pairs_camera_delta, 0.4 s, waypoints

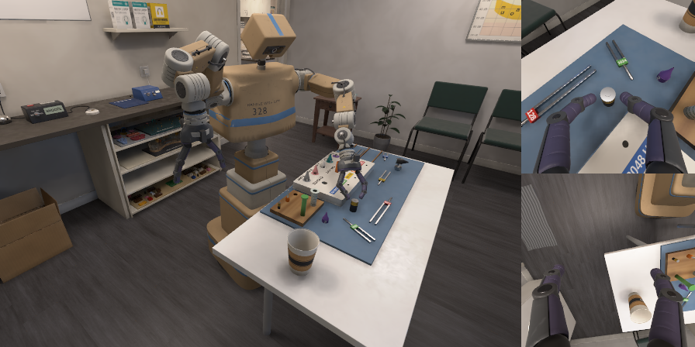R -173 -8 791, -2 87 49, 78 -29 55, 126, tips 0 -74 146, 0 74 147. L 351 82 1020, 8 96 -26, -99 5 -12, 35, tips 0 26 146, 0 -26 147. Base. Camera 634, 2 -87 -49

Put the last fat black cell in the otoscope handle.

R: position x=+0 y=+0 z=+0 rotation rx=-0.1 ry=+0.0 rz=+0.0 | L: position x=+0 y=+19 z=+0 rotation rx=-0.1 ry=+0.0 rz=+0.0 grip=-1 thumb thumb_x=+0 thumb_y=+1 thumb_z=+0 index index_x=+0 index_y=+1 index_z=-1
